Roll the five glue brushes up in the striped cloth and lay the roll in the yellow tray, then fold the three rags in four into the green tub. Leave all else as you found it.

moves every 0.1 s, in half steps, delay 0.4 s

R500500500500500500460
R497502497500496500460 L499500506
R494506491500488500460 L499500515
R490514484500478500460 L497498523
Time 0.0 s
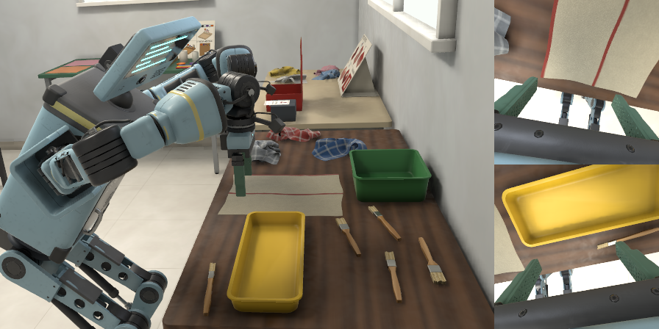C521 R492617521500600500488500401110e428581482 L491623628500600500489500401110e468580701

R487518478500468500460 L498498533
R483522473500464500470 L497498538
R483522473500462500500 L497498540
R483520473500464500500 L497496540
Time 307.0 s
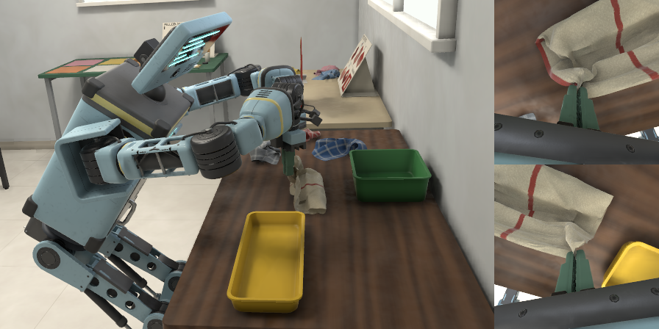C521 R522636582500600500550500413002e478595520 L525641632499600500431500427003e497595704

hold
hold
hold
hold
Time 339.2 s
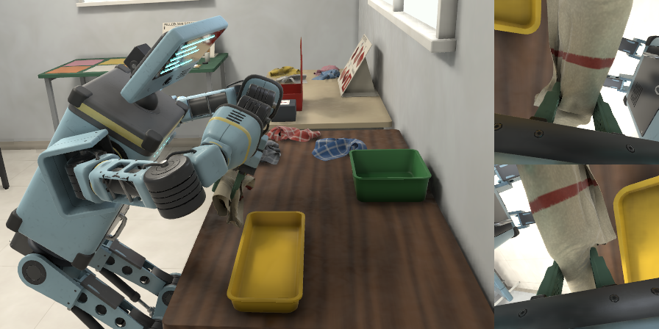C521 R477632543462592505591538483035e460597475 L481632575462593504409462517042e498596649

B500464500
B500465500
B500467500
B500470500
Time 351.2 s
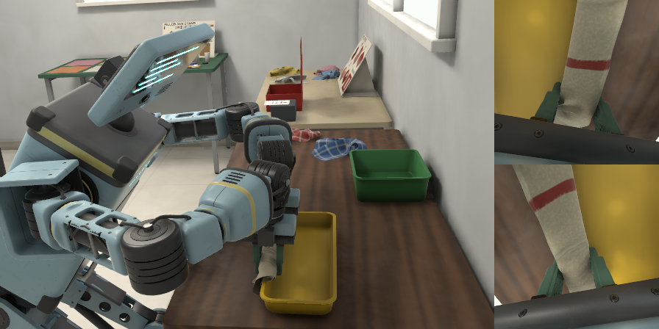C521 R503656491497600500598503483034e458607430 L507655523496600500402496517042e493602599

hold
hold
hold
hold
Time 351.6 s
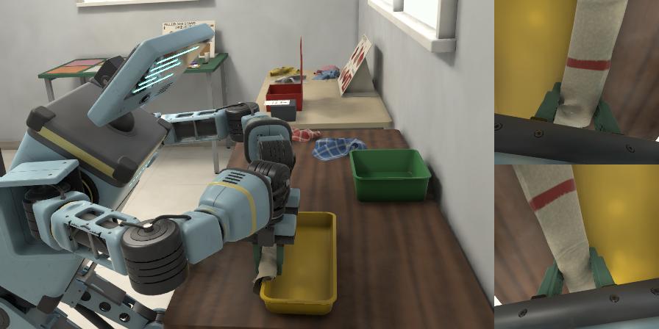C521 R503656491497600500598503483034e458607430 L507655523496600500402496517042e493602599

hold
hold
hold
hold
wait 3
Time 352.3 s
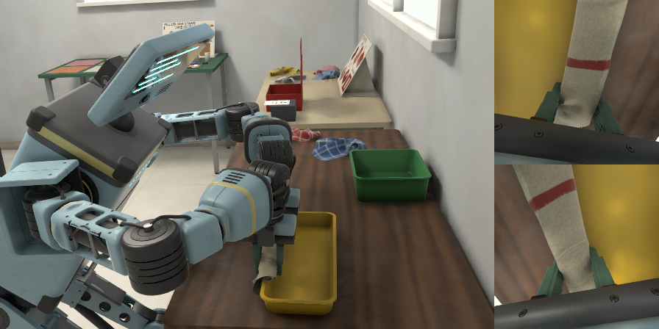C521 R503656491497600500598503483034e458607430 L507655523496600500402496517042e493602599

hold
hold
hold
hold
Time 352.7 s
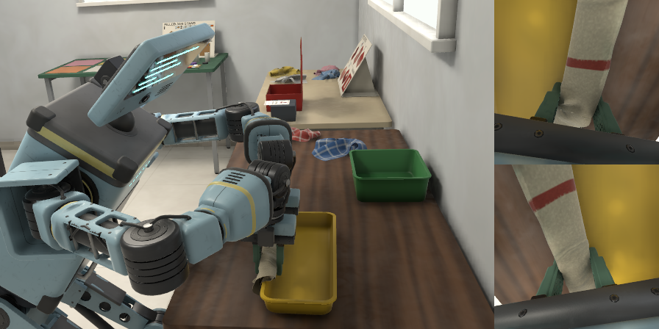C521 R503656491497600500598503483034e458607430 L507655523496600500402496517042e493602599

hold
hold
hold
hold
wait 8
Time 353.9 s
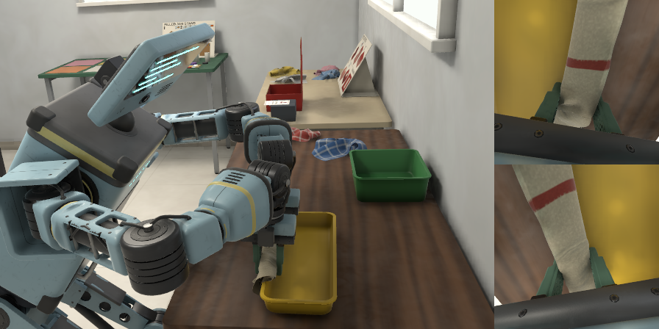C521 R503656491497600500598503483034e458607430 L507655523496600500402496517042e493602599

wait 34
R504508499 L504512501500502498500
R504502499500502498500e500490502 L504504501
R504492499 L504494499499502496500
R501480498500502498500 L502484500
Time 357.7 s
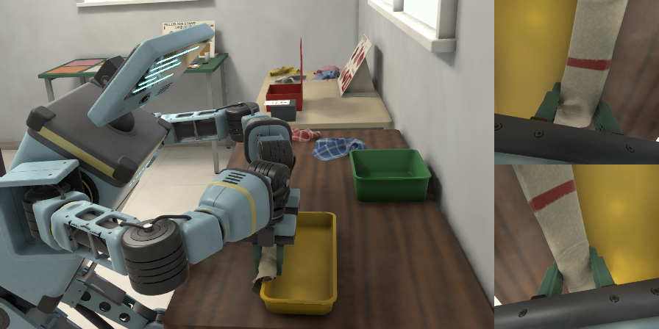C521 R503656491497600500598503483034e458607430 L507655523496600500402496517042e493602599

R500472500500502498500 L500476500499500496500
R500468500499502496500 L500472502501500496500
R506474499 L506474501501500496500
R516480496499500496500 L514480499501500496500
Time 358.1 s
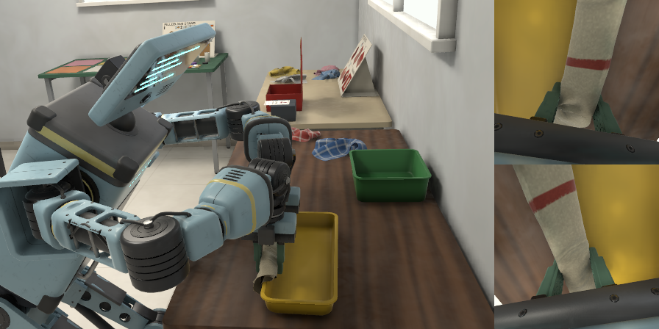C521 R504655491497600500598502482034e458605430 L508654523497600500402497518042e492601599

R524490496 L522490499499500496500
R528498495499502496500 L526496498499500496500
R530500495 L528500497501500496500
R530500495499502496500 L528500497501500496500
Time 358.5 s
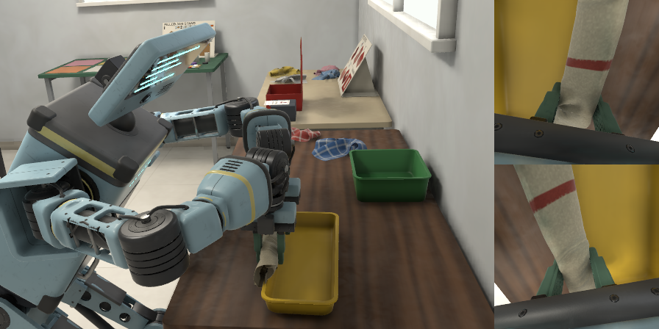C521 R505649491500600500598500482034e458602430 L509648523500600500402500518042e492598599

R526500496 L524502498
R518500498 L518502500
R510500498
L502500501
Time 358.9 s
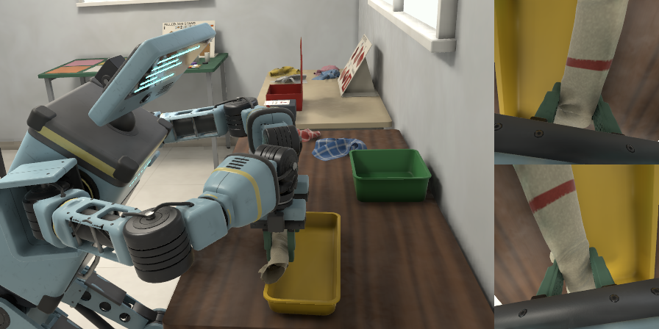C521 R510648490502600499598498482034e459602432 L514647522502600500402502517042e492598597

hold
hold
L500500502500500498500
hold
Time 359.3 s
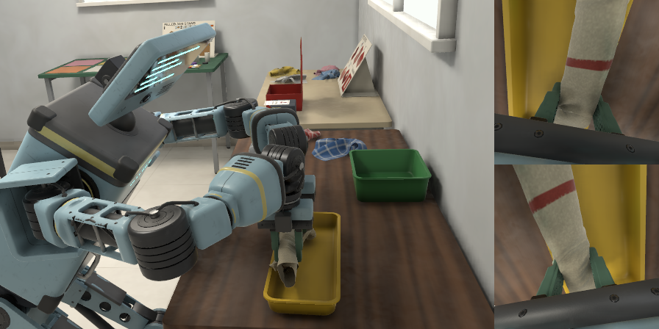C521 R514648490503600499598497482034e461602434 L518647522502600500402502517042e491598595

hold
hold
hold
hold
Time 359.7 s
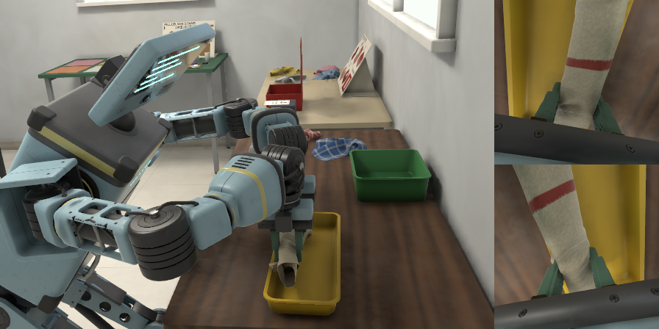C521 R514648490503600499598497482034e461602434 L518647522503600499402503517042e491598595

hold
hold
hold
hold
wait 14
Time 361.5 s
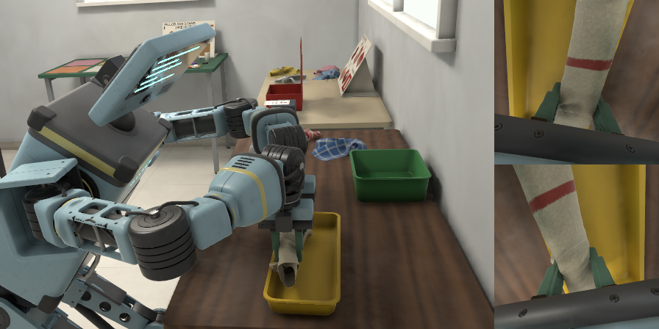C521 R514648490503600499598497482034e461602434 L518647522503600499402503517042e492598596

hold
hold
hold
hold
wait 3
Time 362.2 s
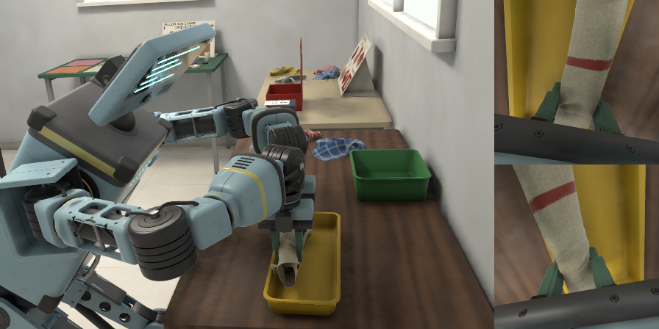C521 R514648490503600499598497482034e461602434 L518647522503600499402503517042e492598596

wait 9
R504504499500502500500 L504502501501502498500
R510506498 L511506502e499498496
R514510499500504500500 L516510500500504500500e499502496
R518512498e506500507 L521514501500504500500e499502494
R520518497502504500500 L523518501500504498500e500506492
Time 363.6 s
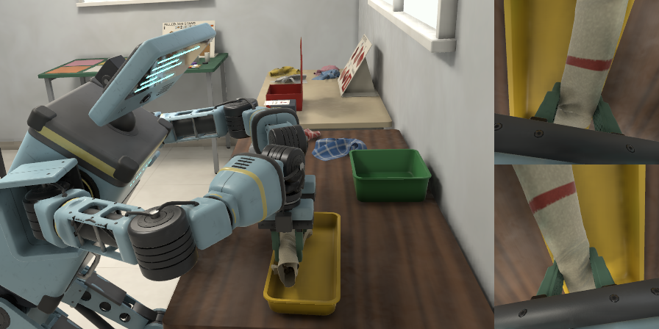C521 R514648490503600499598497482034e461602434 L518647522503600499402503517042e492598596

R519518495 L520520499e501514494
R516524496 L516526500e501518496
R514524497 L515526501e501512494
R510520498 L511522502e501508494
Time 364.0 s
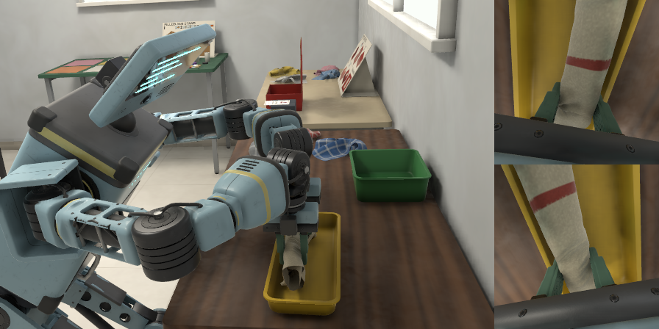C521 R517650490503600499598497481034e462603435 L521649522503600499402503519042e491598594

R506516499 L507516503e501510498
R503508497
L500502502
hold
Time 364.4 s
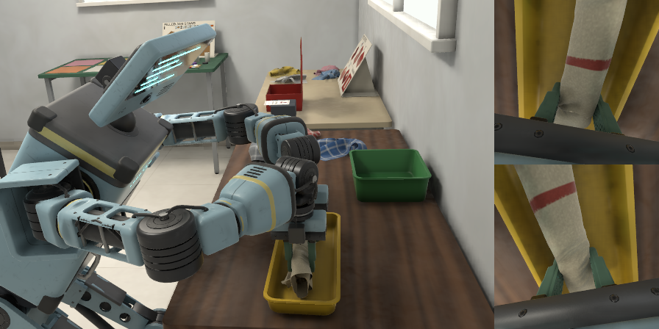C521 R521655489503600500598497480034e463605436 L525654521503600499402504520042e491601592

hold
hold
hold
hold
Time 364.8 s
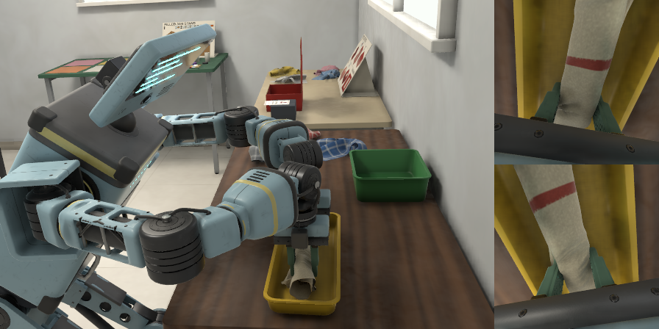C521 R522657489504600500598497480034e463606437 L526656521504600499402504520042e491603592

R500500498 L499502502
R500502498
R500504498 L500506502502502500500
R500506498498504500500 L500508502
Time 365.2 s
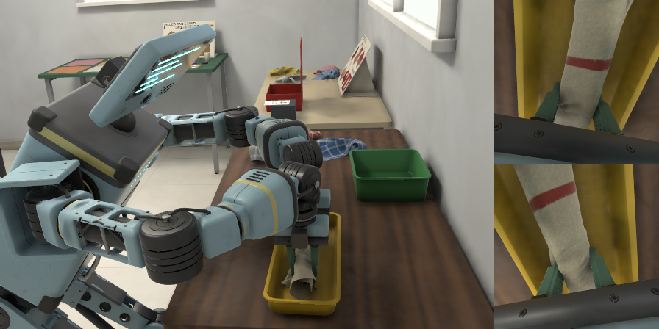C521 R522657489504600500598496480034e463606437 L526656521504600499402504520042e491603592

R501508498 L501508504
R501508498 L501508504
R501508498 L500508502
R501508496 L500508502
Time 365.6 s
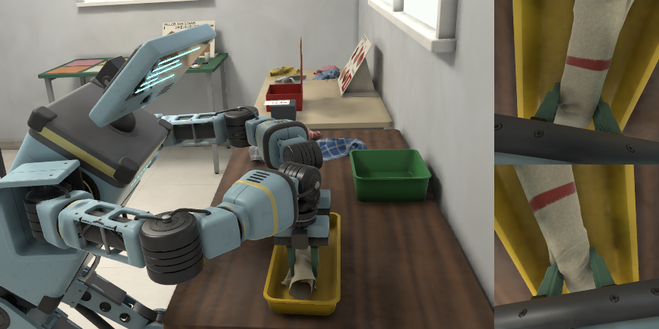C521 R522657489504600500598497480034e463606437 L527657521504600499402504520042e491603591

R501508498 L499510502
R500500500500500500500 L500500500500500500500
L500500502
hold
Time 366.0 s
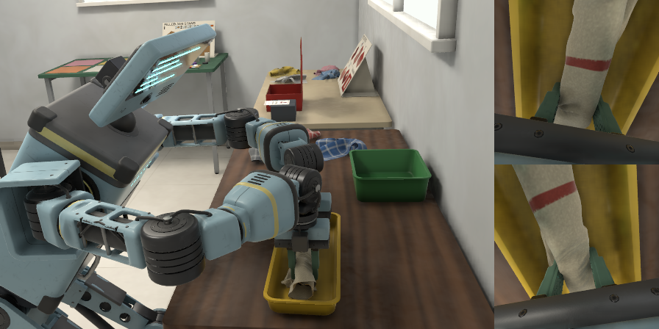C521 R522659489503600499598497479034e464607437 L527659521504600499402504520042e491604591

hold
hold
R500500498500502500500
hold
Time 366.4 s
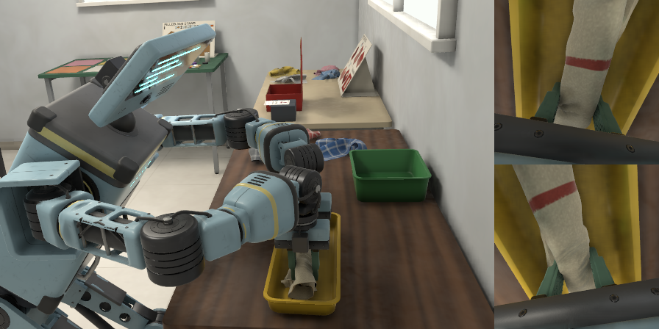C521 R522659489503600499598497480034e464607437 L527659521503600499402503520042e491604591

hold
hold
hold
hold
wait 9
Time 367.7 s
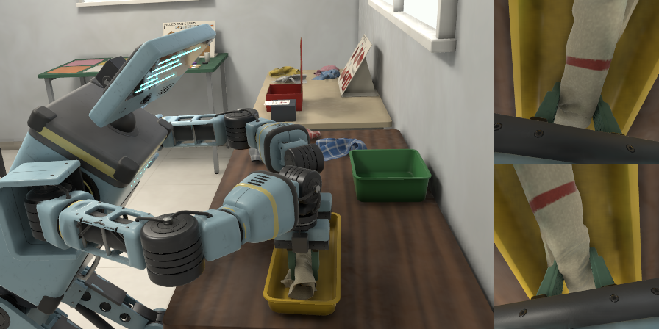C521 R522659489503600499598497480034e464607437 L527659521503600499402503520042e491604591

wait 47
L499500502
R500502498 L499502504
R500504498 L499504504
R501506498 L499508502
R501508498498502500500 L500508502
hold
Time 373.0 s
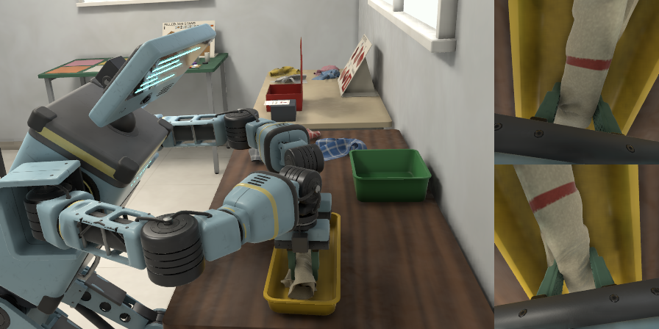C521 R522659489503600499598497480034e464607437 L527659521503600499402503520042e491604591

hold
hold
hold
R500500500500500500500 L500500500500500500500
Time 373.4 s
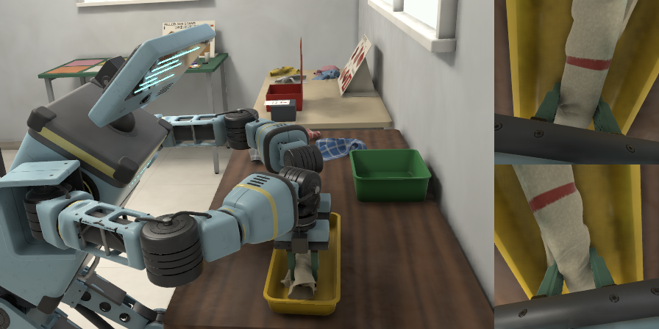C521 R522660489504600500598496480034e464608437 L527659521503600499402504520042e491604591

hold
R502502500 L502502500
hold
hold
hold
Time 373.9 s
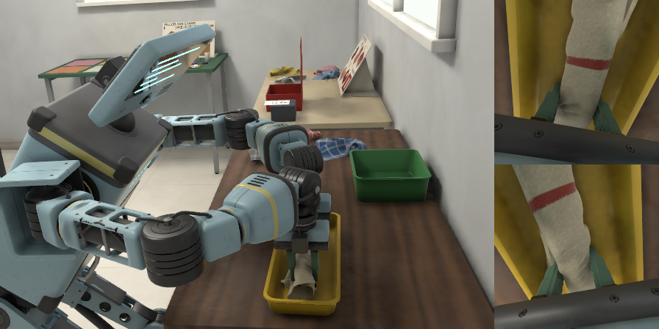C521 R522660489503600499598497480034e464608437 L527659521503600499402503520042e491604591

R500500500500500500500 L500500500500500500500
hold
hold
hold
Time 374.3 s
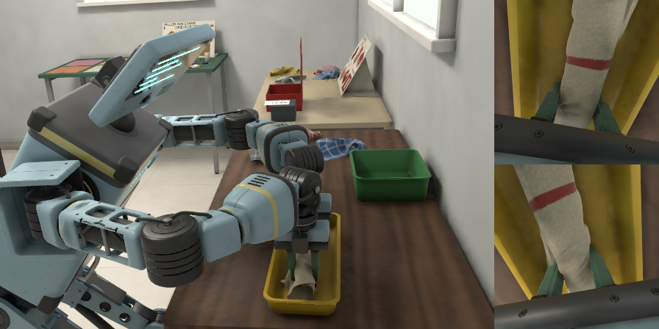C521 R522660489503600499598497480034e464608437 L527659521503600499402503520042e491604591

R502500500500500500520 L500500500500500500514
hold
hold
L502500500500500498500
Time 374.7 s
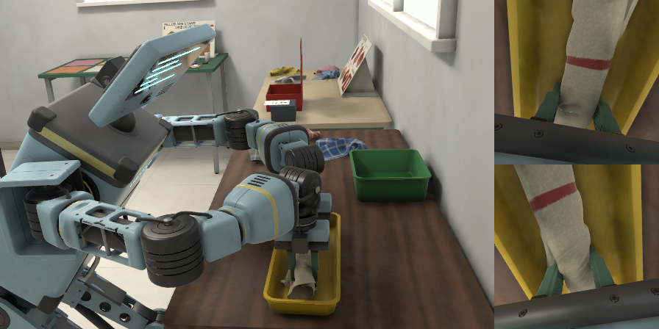C521 R522660489503600499598497480034e464608437 L527659521503600499402503520041e491604591

hold
hold
hold
R500502500500502500526 L499502502500500500524
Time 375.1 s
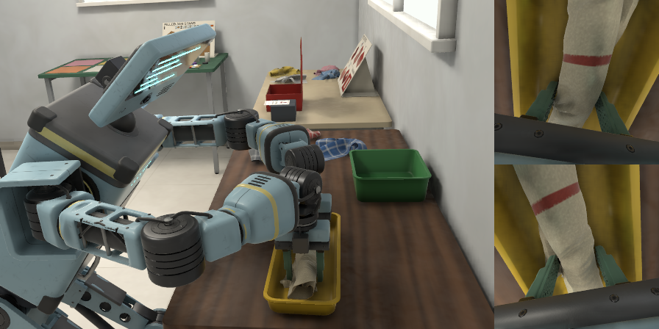C521 R522660489503600499598497480054e464608437 L527659521502600500402503520055e491605591

R500502498 L499504504
R500500498500502500500 L500504502501502498500
R500496500 L500498500
R500494500 L500496500500500500500
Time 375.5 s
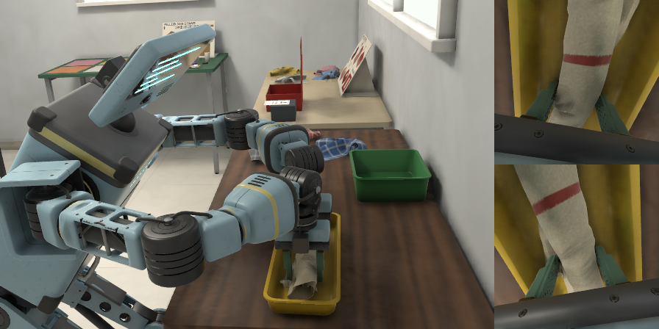C521 R522660489503600499598497480055e464608437 L527659521503600499402503520055e491604591

R500494500 L500496500
L500496500
R500498500
hold
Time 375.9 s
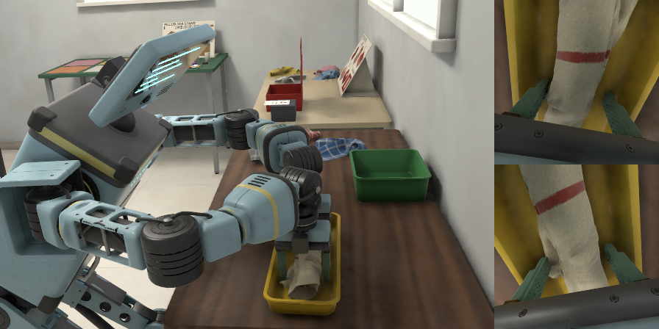C521 R522660489503600499598497479080e464608437 L527659521504600500402504521079e491604591

hold
hold
R496500501500500500514 L496500501500500500515
R492500502 L492500502
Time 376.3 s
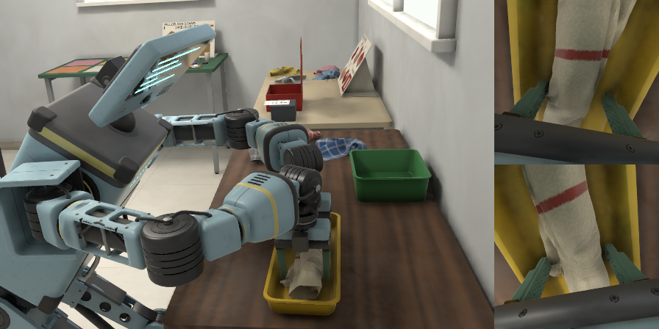C521 R522659489503600499598497479080e464607437 L527658521504600500402504520079e491604591

R488500501 L488500503
R486500501500498500500 L484500502500498500500
R482500502 L480500503500498502500
R477500506500496502500 L476498504500498502500
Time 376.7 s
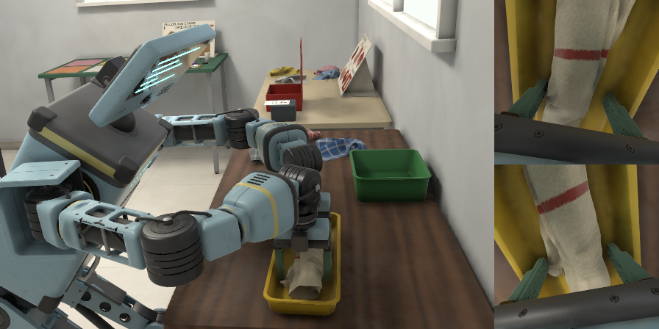C521 R522659489503600499598497479093e464607437 L526658521504600500402504520089e491604592

R476500504 L476500504
R476498504499498502500 L476500504500498502500
R476498504499498502500 L474500504500498502500
R477500506500496502500 L474498504499496502500
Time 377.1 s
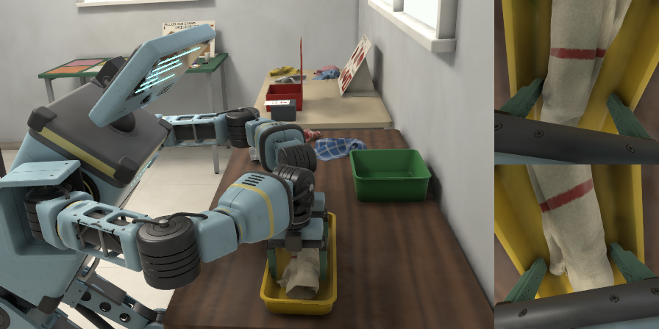C521 R518659489503600499598497480094e462607435 L523658522503600500402503519094e492604594

R477500506 L476498504
R476500504500498500500 L476500504500498502500e500490510
R476500504500498500500 L474500504e500490510
R476500504500496502500 L474500504500498502500
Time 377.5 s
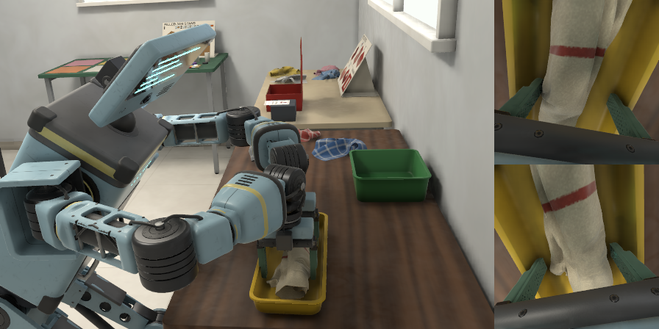C521 R513659490502600499598498482094e461608434 L517658523502600500402502518094e492604596

R477498506 L476498504
R477498506500498502500 L479498505500498502500
R478500503500498502500e495494495 L479498505
R482500502 L482500502500498500500
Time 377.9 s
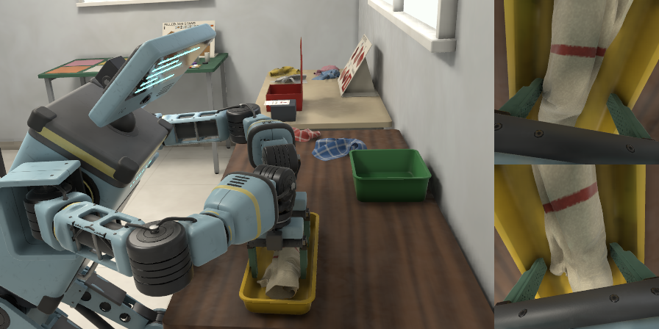C521 R508659491502600499599498484094e459608432 L512658524501600500401501516094e493603599

R488500503500498500500 L486500501500498500500
R492500502 L490500502
R496500501
hold
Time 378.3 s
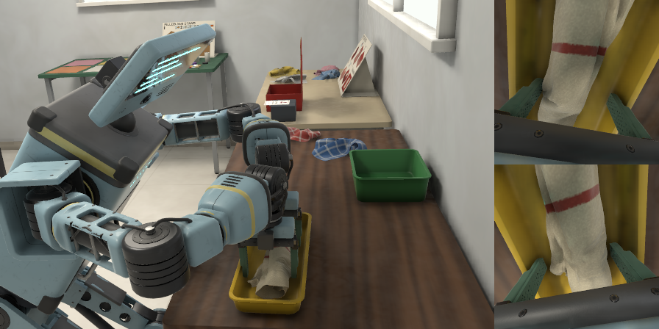C521 R503658492500600499599500486094e458607430 L507658525500600500401500515094e493603601

hold
R502486500 L504486499
R506470499502500501500 L508470498500498502500
R506450499 L506452501
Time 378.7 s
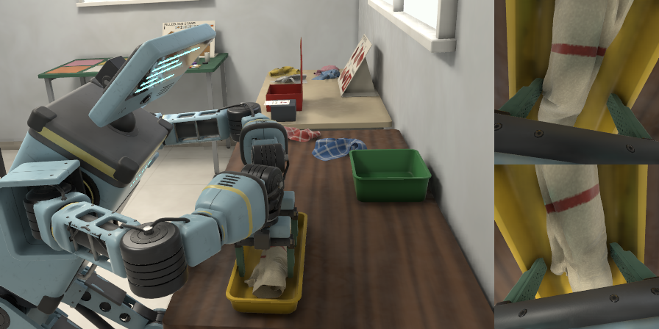C521 R502658492500600499599500487094e457607429 L505658525500600500401500514095e493603602

R503438497 L502440501
R498434492 L502436510
R497434486e493466497 L500436516e495464515
R495440479500498500500e488466493 L501442529e496464526
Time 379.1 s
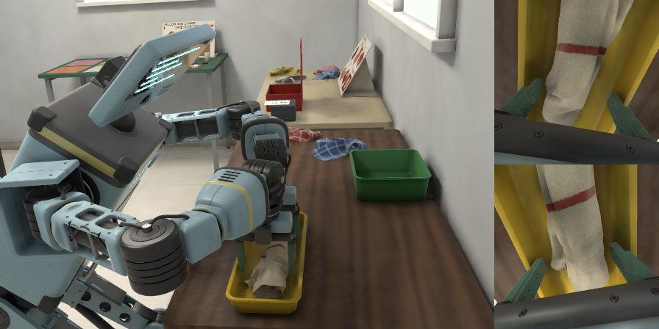C521 R502654492500600501599500486094e457606430 L506654525499600500401499513094e493601601

R494444473 L503444538500498500500
R495446468500498500500 L504446544
R495452468 L502452543500498500500
R494460475498498500500 L502460534
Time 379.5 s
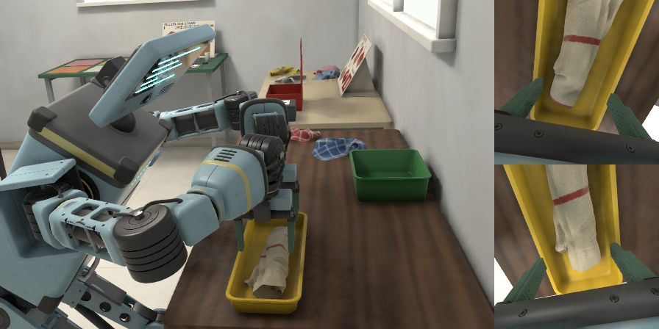C521 R502640490500600501599500487094e457600430 L506640527499600500401499513094e492595602

R496470482e489476496 L502470526
R498486492 L501484514
R499496496
hold
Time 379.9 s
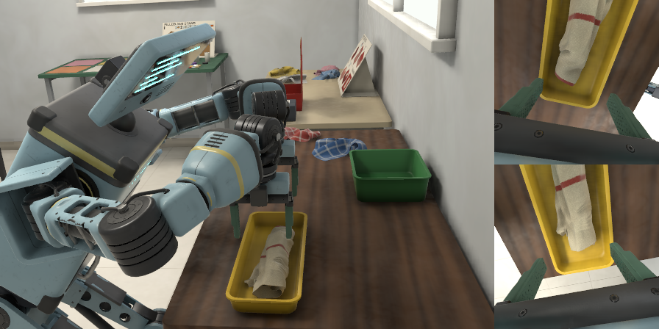C521 R501629484500600501599500488094e453595427 L507629536500600500401500512094e491589610

hold
hold
R500500502 B500501500
B501503500
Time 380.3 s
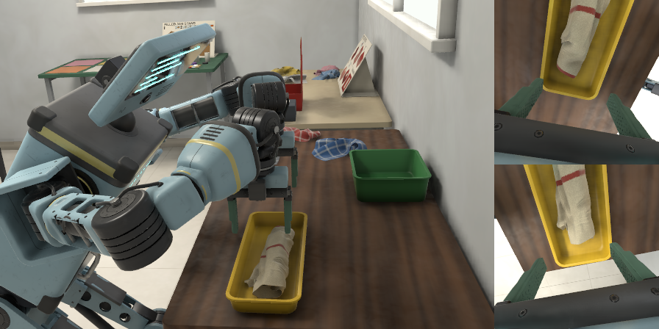C521 R500626482500600500599500489094e451592426 L507626539500600500401500512094e491587613

B501506500
B502509500
B502511500
B503513500
B503515500
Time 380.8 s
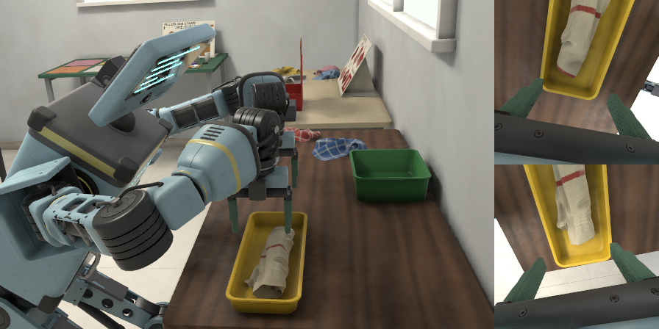C521 R500626482500600500599500489094e452592427 L507626539500600500401500512094e491587614

B504517500
B504520500
B504522500
B505524500
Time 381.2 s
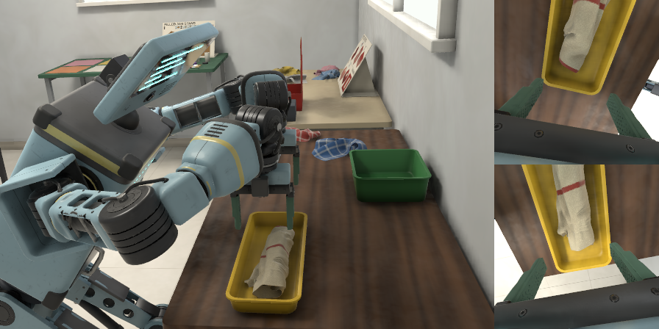C521 R502626487500600500599500489094e453592431 L509626544500600500401500512094e492587618

B506526501
L500500500 B506528501
B506529500
B506531500
